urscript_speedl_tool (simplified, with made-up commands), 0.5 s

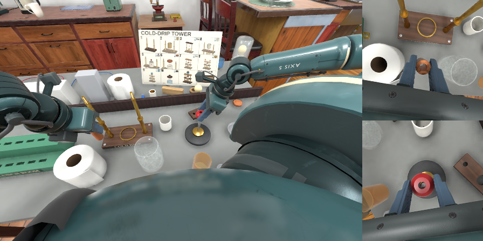R 79 390 360, -40 91 5, 10 -1 99, 38. L -251 312 227, -2 91 42, 100 0 4, 22. Base. Head -38 50. Camera 540, 0 77 64, 100 0 0

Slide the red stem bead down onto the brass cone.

right: speedl(in_tool([-0.014, 0.001, 0.025, 0.01, 0.10, -0.01]), a=5)
right: rq_move(174)
left: speedl(in_tool([0.000, 0.000, 0.000, 0.00, 0.00, 0.00]), a=5)
left: rq_move(218)
set_base([0.000, 0.000, 0.000])
set_head([0.00, 0.00])
